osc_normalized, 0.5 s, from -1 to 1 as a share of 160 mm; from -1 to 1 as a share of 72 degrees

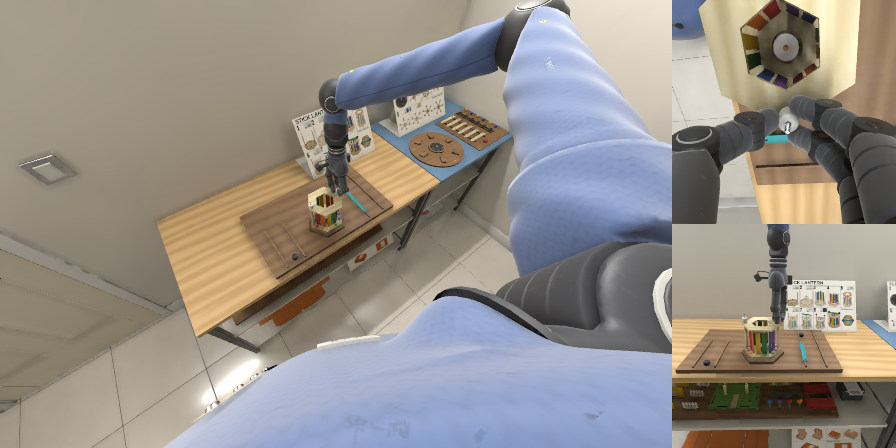R 729 -257 187, -6 -1 -100, 99 10 -6, 7, tips 0 -15 176, 15 14 178, -15 14 178. Base. Head -20 55. Camera 126 -31 883, 53 -19 -82, -34 -94 0

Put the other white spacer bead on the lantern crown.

[0.000, 0.000, 0.000, 0.000, 0.000, 0.000, 0.79, 0.000, -0.065, 0.015, 0.000, 0.054, 0.012, 0.000, 0.063, 0.013, 0.000, 0.000, 0.000, 0.000, 0.000]
